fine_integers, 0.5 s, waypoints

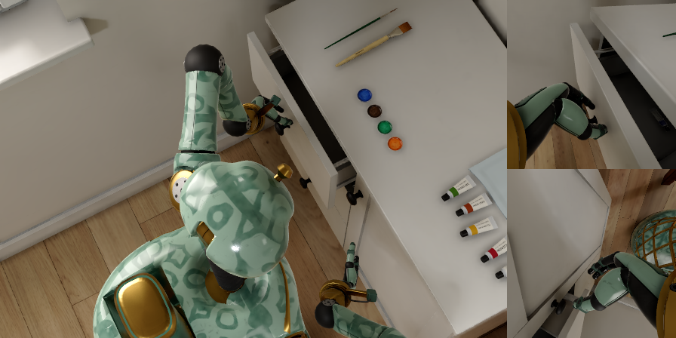R 320 26 672, 63 76 -16, 0 -21 -98, 50, tips 12 8 105, 18 70 106, 3 70 105. L 334 365 720, 63 -34 -70, 0 -90 44, 21, tips 13 -16 104, 13 -62 105, 5 -36 62. Camera 13 -318 2451, 11 33 -94, 89 -46 -6
32049,2598,67187,-16993,4926,-6089,4977,1238,781,10475,1767,7043,10590,296,6993,10543,33352,36548,72003,25514,2067,9066,2101,1257,-1575,10439,1298,-6235,10529,505,-3637,6206

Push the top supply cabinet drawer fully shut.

32063,2600,67181,-16991,4922,-6082,4988,1254,731,10468,1770,7023,10590,300,7009,10544,39522,36470,71928,25427,2059,9177,1995,1426,-1636,10441,1353,-6206,10538,501,-3639,6218
